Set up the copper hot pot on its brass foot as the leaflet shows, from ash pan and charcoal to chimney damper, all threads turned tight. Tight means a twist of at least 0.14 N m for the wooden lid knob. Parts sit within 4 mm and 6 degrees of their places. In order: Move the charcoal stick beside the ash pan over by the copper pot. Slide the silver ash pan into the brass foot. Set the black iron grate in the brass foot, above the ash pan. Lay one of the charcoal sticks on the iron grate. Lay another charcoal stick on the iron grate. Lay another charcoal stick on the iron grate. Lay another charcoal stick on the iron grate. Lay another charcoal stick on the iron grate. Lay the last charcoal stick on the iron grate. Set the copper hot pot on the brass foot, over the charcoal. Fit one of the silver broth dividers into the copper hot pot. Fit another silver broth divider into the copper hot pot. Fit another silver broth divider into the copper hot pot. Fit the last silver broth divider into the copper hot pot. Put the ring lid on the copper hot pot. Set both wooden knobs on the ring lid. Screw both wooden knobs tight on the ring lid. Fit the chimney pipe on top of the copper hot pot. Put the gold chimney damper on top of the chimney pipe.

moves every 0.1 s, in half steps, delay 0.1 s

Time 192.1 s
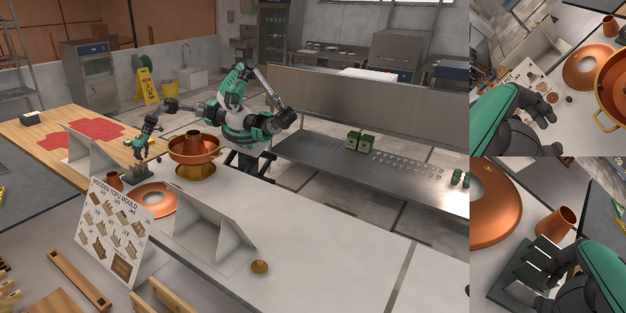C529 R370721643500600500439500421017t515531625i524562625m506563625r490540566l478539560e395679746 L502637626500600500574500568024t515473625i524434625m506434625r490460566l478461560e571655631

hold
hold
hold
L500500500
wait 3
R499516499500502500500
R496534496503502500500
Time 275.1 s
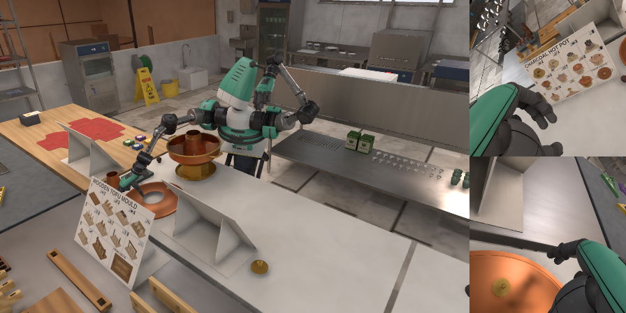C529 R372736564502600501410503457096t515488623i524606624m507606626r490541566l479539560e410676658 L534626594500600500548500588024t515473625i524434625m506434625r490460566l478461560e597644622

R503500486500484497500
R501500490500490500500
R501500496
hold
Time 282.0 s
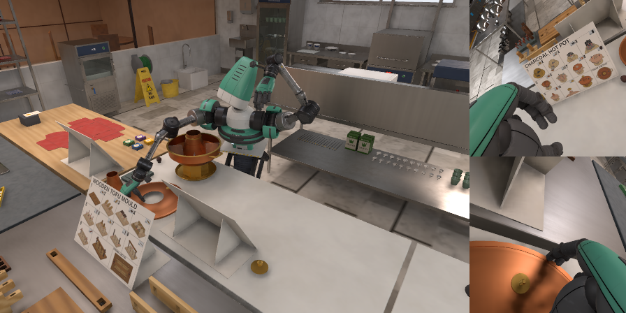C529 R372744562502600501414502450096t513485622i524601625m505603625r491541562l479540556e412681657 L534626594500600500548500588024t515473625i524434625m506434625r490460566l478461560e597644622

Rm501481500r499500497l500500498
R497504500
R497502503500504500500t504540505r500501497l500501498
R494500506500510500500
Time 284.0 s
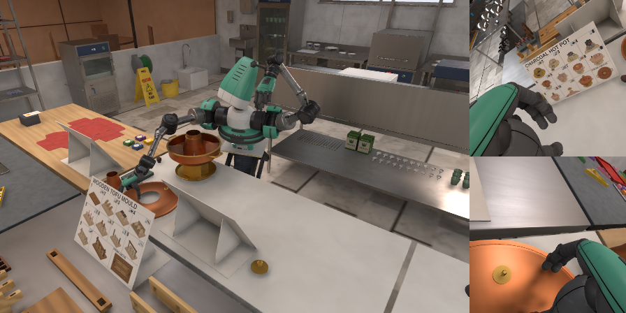C529 R369740574499600497400499496054t517514626i524581625m507586624r490543556l478542551e409676659 L535626595500600500548500588024t515473625i524434625m506434625r490460566l478461560e597644622

R498534548506542494500t500522494i499486498m499486498
R499534550506542494500t500523494i497483498
R503532551506542494500
R505532549507540493500t498524494i496481498m500497500
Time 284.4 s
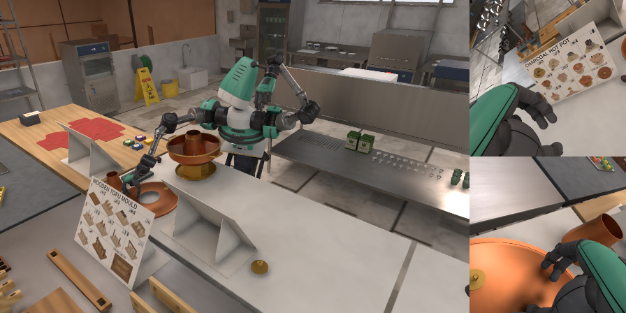C529 R370740583499600496404500527044t520518625i526583625m506571622r490543556l478542551e408675660 L535626594500600500548500588024t515473625i524434625m506434625r490460566l478461560e597644622

R506532545507538493500
R507532541506536491500
R510532538504532493500
R510532532504528493500
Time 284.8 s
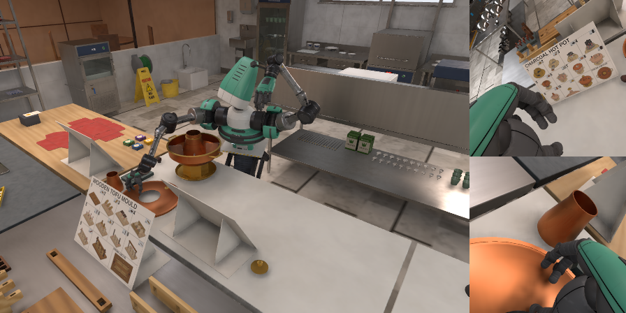C529 R372740589499600497412500547042t516520624i527584625m506569623r490543556l478542551e408675661 L535626594500600500548500588024t515473625i524434625m506434625r490460566l478461560e597644622

R512532528503524491500e497506500
R510532521503520491500
R507532518504514490500
R506532514
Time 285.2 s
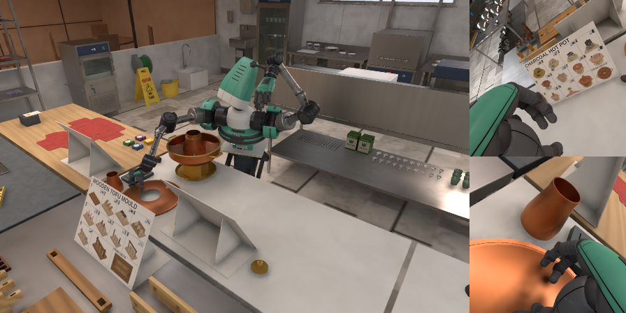C529 R374740592497600497419499559042t515521624i529586625m506569623r490543556l478542551e408675661 L535626594500600500548500588024t515473625i524434625m506434625r490460566l478461560e597645622

R503532511501506490500
hold
hold
R501524504501502496500t502520495i494478498
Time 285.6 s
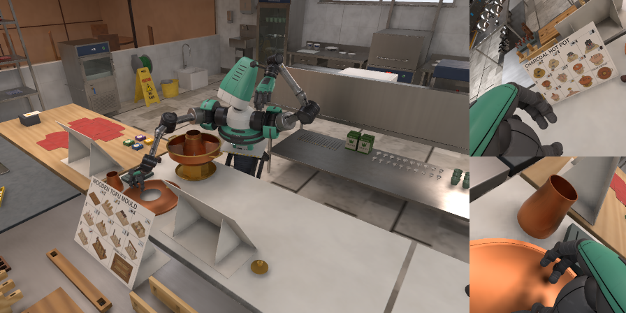C529 R374740593498600498420499560041t515522624i529586625m506569623r490543556l478542551e408675661 L535626594500600500548500588024t515473625i524434625m506434625r490460566l478461560e597644622

R499514501500500500500t502512498i495482499m500504501r500499502l500499501
R499506501t501498500i495491500m500511502r500497504l500499503
R497500503t501487501i497498500m500515503r500498506l501497506
R499492504t501485501i498506500m500512502l501498507
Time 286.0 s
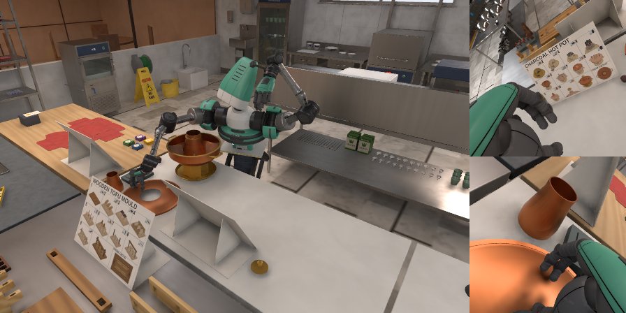C529 R374740593496600498420498560041t514522624i526579625m506576624r490541559l478541553e408674661 L534626594500600500548500588024t515473625i524434625m506434625r490460566l478461560e597644622

R500484503t500486500i498508500m500509501r500500503
R500476500t500495500i499503500r500500502
R500470500m500501500r500500502
R500468500r500500502
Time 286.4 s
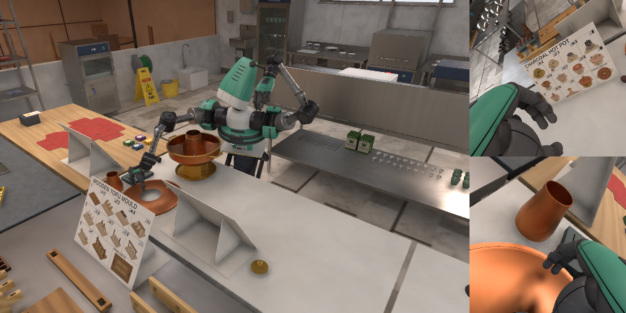C529 R374736593497600498420499560064t515507624i523586625m506586625r490540563l479539559e407673662 L534626594500600500548500588024t515473625i524434625m506434625r490460566l478461560e597644622

R500472500t500501500r500500502
R500482500r500500502
hold
hold
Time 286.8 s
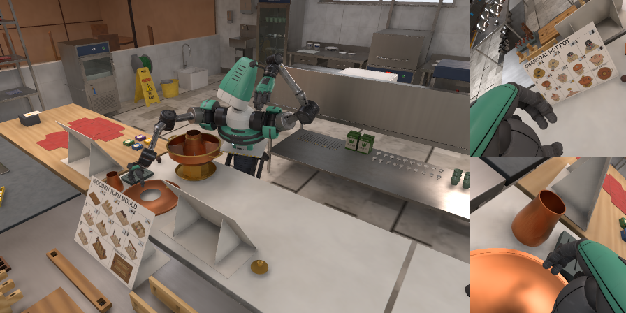C529 R374731593498600498420499560063t515508625i524586625m506586625r490540566l479539559e407671662 L534626594500600500548500588024t515473625i524434625m506434625r490460566l478461560e597644622

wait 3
R501502501
hold
R499502501
hold
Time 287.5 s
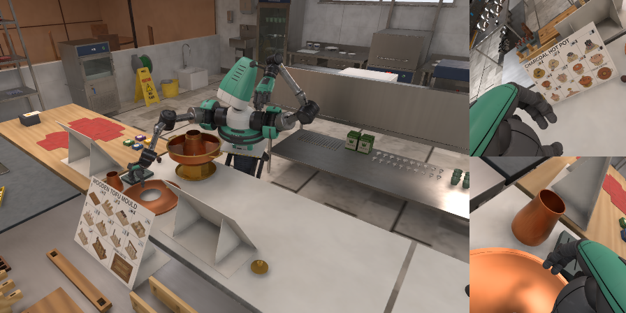C529 R374732593498600498420499560063t515508625i524586625m506586625r490540566l479539559e407671662 L534626594500600500548500588024t515473625i524434625m506434625r490460566l478461560e597644622

hold
Li500499501
Lt500504501i500494502m500503498
Lt500516502i498481503m499515486
Lt500529501i497470501m499521469
Lt500534497i494469497m500520460
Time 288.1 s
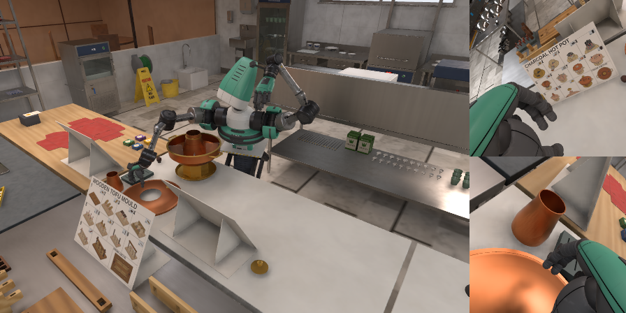C529 R374732593498600498420499560063t515508625i524586625m506586625r490540566l479539559e407671662 L534626594500600500548500588030t515477626i524427627m506438621r490460566l478461560e597644622

Lt500525496i494479495m501509468
Li494490497m501501481
Lm501500491
Lm500500495
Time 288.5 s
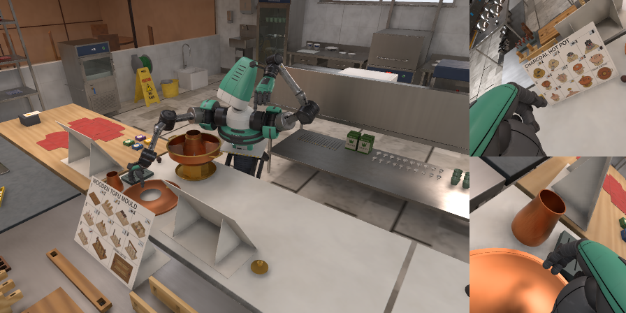C529 R374732593498600498420499560063t515508625i524586625m506586625r490540566l479539559e407671662 L534626594500600500548500588068t515510624i517398625m506457579r490460566l478461560e597644622

Lm500500497
Rt500498500i499502500m500496499
Rt500492501i497509501m499482491
Rt500485500i494516500m499462471
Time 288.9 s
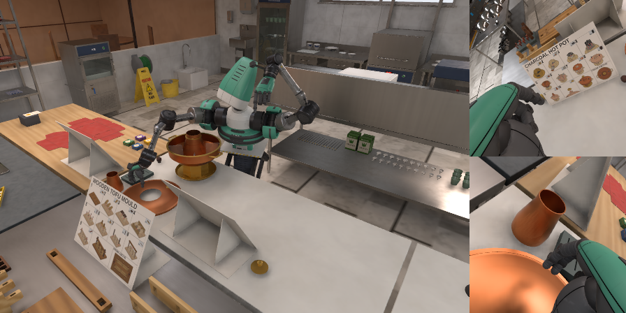C529 R374732593498600498420499560063t515508625i523587625m506584625r490540566l479539559e407671662 L534626594500600500548500588072t515512623i515394623m506456574r490460566l478461560e597644622

Rt500483499i493515499m500465459
Rt500487498i494511498m501478460
hold
hold
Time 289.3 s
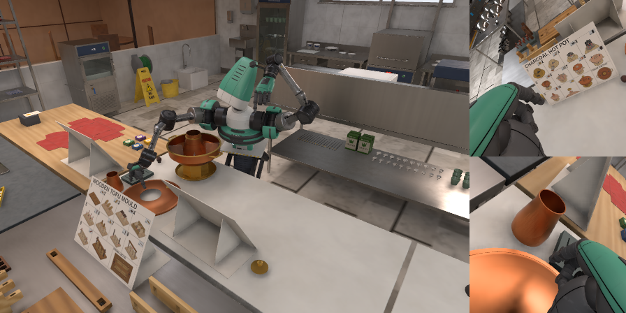C529 R374732593498600498420499560069t515490624i516603625m506545585r490540566l479539559e407671662 L534626594500600500548500588072t515512623i515394623m506456574r490460566l478461560e597644622

Ri500501500m500499497
R501496501t500506501i500493502 Lt500493501i500508502
R501472501t500512501i500485502 Lt500488501i500514502
R501444504t500515500i500483498m500500499e501468507 Lt500485500i500517497
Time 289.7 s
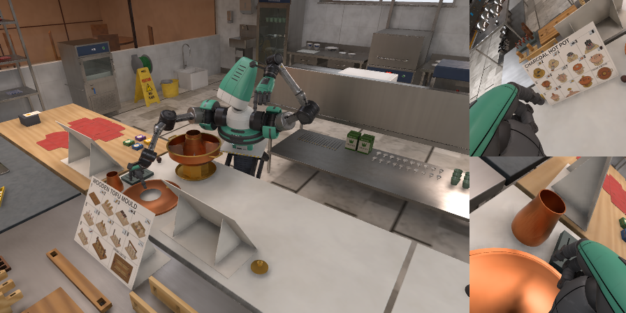C529 R374731593498600498420499560067t515491624i515602625m506543575r490540566l479539559e407670662 L534626594500600500548500588066t515508624i515398625m506456574r490460566l478461560e597644622

R504416513t500513496i500488494 Lt500487495i500513493
R509400525t500512490i500489486 Lt500488488i500511486
R515400542t501512484i501489485 Lt501488484i501511486
R520410559t501509486i501490489 Lt501491487i501511490
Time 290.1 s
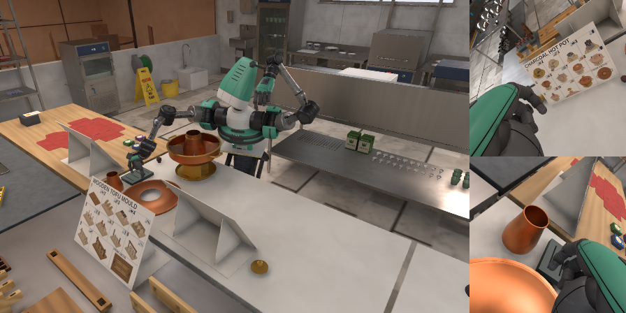C529 R375716595497600498420499560042t515507620i515584619m506544574r490540566l479539559e406663666 L534626594500600500548500588041t515492620i515416618m506456574r490460566l478461560e597644622

R525430578t501511491i501490495e465462572 Lt501489492i501510495
R531450589t501511497i501491499e464470582 Lt501489497i501509499
R528472583t501511499i501488500e472474577 Lt501490499i501512500
R522486566t501509500i501495500e484478560 Lt501491500i501505500
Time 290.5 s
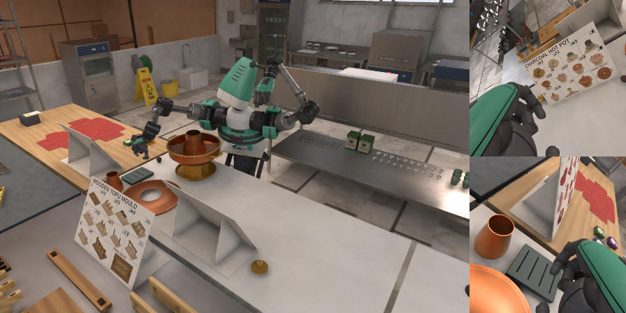C529 R380702610497600497420499560022t516520607i517571608m506544574r490540566l479539559e399656681 L534626594500600500548500588022t516479606i517429608m506456574r490460566l478461560e597644622

R513498538i501495500e493488530 Li501505500
R506500514t500504500i500497500 Lt500496500i500503500
Rt500500499i500497499 Lt500501500i500503499
R500500500t500503497i501490496m500500498r500500498l500501499 Lt500497497i501510495m500500498r500500498l501499498
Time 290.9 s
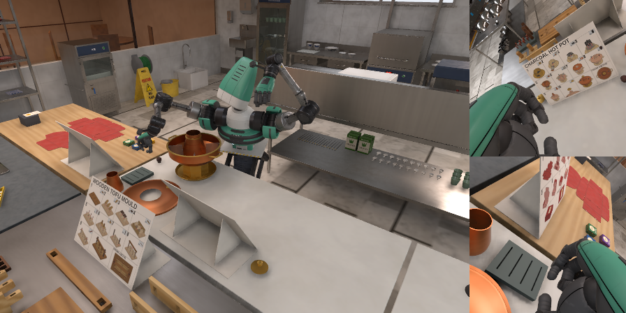C529 R383700619498600497420500560009t517530607i518563608m506543574r490540566l479539559e397653689 L534626594500600500548500588008t517470607i518437608m506457574r490460566l478461560e597644622

Rt501500500i500499500m500500501r500499500l500500501 Lt501500500i500501500m500500501r499500500l501500500
Rt501503499i501496499m500501500r500500499l501500500 Lt501496499i501504499m500499500r500500499l500500499 B501500491
Rt500501502i499504502m500500501r500500501l500500501 Lt500499501i499496502m500500501r500500501l500500501 B504501474
B507502456
